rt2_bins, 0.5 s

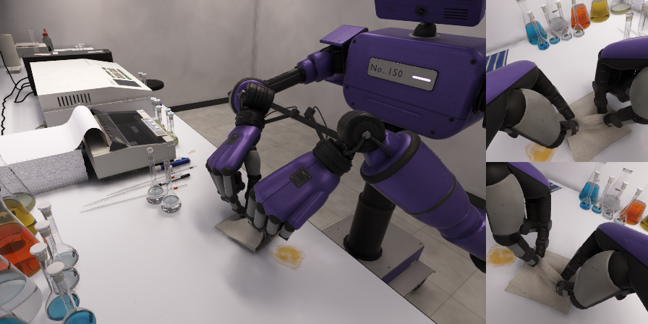R 851 40 33, -4 34 -94, 99 17 2, 0, tips 28 72 215, 29 97 217, 11 79 110, -18 75 98, -39 73 89. L 860 133 57, -3 -34 -94, -100 -4 5, 0, tips 28 -69 215, 29 -95 217, 12 -79 110, -18 -75 98, -39 -73 89. Camera 1256 593 583, -50 -71 -50, -83 56 4

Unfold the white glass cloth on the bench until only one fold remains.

0 132 128 138 128 128 128 255 128 128 128 128 128 128 128 128 128 128 128 128 128 128 128 126 127 114 128 125 129 255 128 128 128 128 128 128 128 128 128 128 128 128 128 128 128
